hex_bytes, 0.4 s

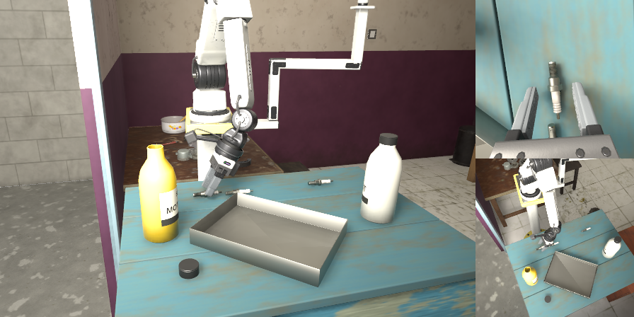R -70 378 833, -47 87 -12, -25 0 97, 40. Camera 405, 0 34 94, 100 -1 0

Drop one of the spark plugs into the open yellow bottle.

7DC7FB85D800800800696
